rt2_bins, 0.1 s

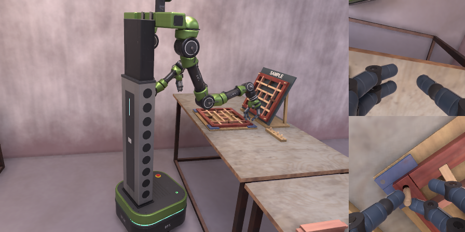R 614 -368 59, 1 5 -100, -60 80 4, 15, tips 0 -11 145, 12 34 147, -12 8 145. L 440 286 145, 14 3 -99, 28 96 7, 23, tips 0 21 145, 12 -20 147, -12 -19 146. Base. Camera -869 -1398 677, 57 75 -34, 81 -59 5

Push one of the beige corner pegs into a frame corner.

0 128 128 127 127 127 128 254 128 128 128 128 128 128 128 128 128 128 128 128 128 128 128 208 128 128 128 128 128 128 128 128 128 128 128 128
